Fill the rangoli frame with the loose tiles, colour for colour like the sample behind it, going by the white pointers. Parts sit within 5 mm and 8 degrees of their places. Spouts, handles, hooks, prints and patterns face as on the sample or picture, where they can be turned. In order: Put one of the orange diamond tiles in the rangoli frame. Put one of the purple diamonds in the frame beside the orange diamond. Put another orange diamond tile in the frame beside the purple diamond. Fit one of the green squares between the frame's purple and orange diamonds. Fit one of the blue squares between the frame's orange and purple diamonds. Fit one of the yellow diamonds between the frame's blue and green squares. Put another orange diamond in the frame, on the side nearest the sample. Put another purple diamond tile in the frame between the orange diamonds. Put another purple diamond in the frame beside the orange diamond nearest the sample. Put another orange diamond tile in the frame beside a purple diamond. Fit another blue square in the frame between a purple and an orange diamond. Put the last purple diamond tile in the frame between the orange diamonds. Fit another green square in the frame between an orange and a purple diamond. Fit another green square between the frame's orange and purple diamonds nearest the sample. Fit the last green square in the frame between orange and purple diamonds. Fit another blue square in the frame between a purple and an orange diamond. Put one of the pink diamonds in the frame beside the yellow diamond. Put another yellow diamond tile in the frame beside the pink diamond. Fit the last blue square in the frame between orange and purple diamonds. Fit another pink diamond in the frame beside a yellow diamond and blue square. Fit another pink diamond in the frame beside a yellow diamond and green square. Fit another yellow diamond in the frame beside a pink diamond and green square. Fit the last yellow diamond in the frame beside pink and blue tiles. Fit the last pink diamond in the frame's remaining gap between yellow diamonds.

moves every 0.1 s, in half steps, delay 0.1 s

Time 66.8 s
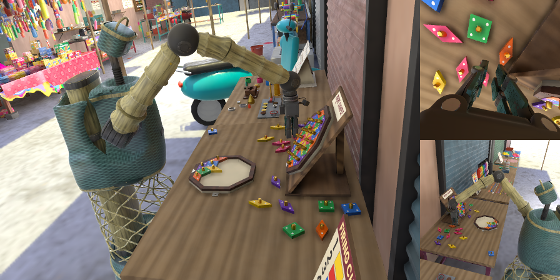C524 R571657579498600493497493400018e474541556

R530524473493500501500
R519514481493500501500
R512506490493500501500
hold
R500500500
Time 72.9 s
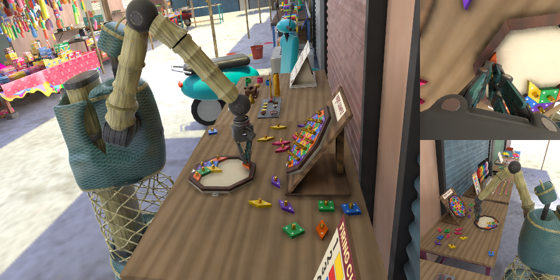C524 R512662551500600500402500483006e438512560

R502510501500498500500
R504508502
R504508502
R502510501
R502508501
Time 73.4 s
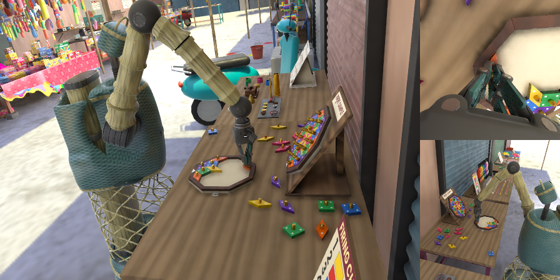C524 R513665551499600500402499481006e441514559

R502508501
R500510500
R500500500
hold
hold
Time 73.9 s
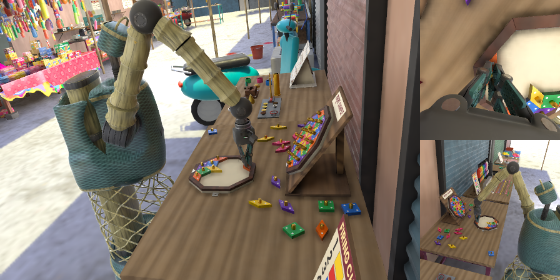C524 R513665551499600500402499481005e441514559

hold
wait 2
R499500502500500500510
R499500502501500498509
hold
R500498500
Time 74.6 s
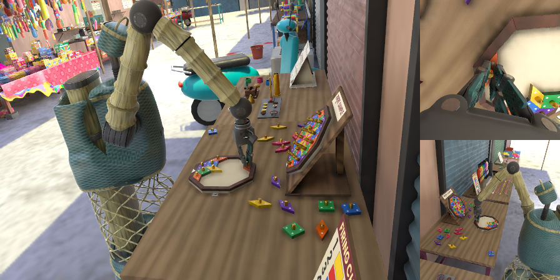C524 R513665551500600500402500481015e441514559

hold
hold
R500500500
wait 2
R499480502
R501460498499500502503
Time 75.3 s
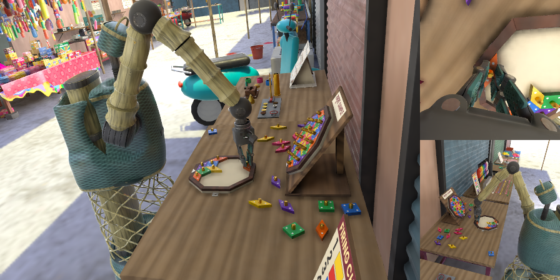C524 R513664551500600500402500481015e439513559

R509460487
R521474473
R535490455500502500500
R543498441
R548500431
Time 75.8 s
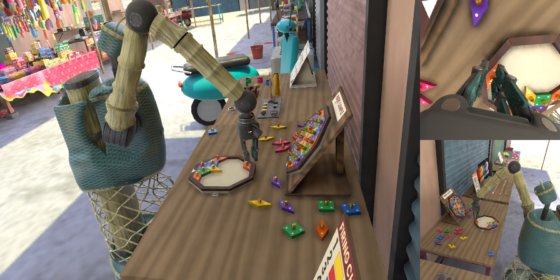C524 R520658541500600500402500482018e439514555

R553500426e526528451
R553500426
R550500431499502497500
R543500444
R533502454
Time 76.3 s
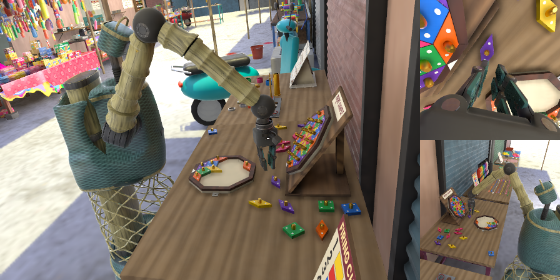C524 R534658522500600500402500483018e446522543

R521514468
R512524482500502500500
R506522494
R503512499498500499500
R499504502
